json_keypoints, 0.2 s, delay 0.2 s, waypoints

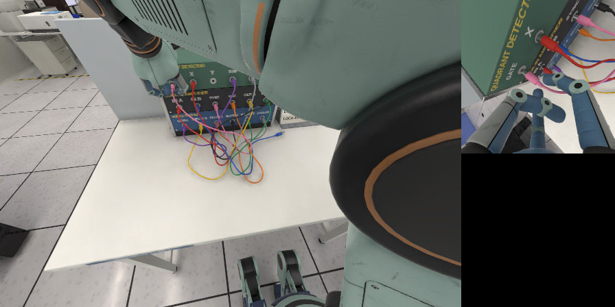R 530 299 1075, 57 0 -82, -82 0 -57, 26, tips 0 29 102, 15 8 146, -15 9 146. Base. Head -9 49. Camera 96 198 1276, 65 -10 -75, -15 -99 0
{"arm": {"points": [461.7, 298.9, 1174.3, 548.8, 298.6, 1088.6, 510.7, 298.6, 1062.3], "thumb": [0.0, 28.8, 102.4], "index": [15.1, 8.2, 146.3], "middle": [-15.1, 8.6, 146.4]}, "base": [0.0, 0.0, 0.000], "head": [-0.150, 0.851]}

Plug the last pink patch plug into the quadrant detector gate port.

{"arm": {"points": [461.1, 298.0, 1173.1, 548.4, 298.7, 1087.8, 511.5, 298.7, 1061.9], "thumb": [0.0, 28.7, 102.4], "index": [15.6, 8.1, 146.4], "middle": [-14.6, 8.9, 146.6]}, "base": [0.0, 0.5, 0.000], "head": [-0.153, 0.851]}
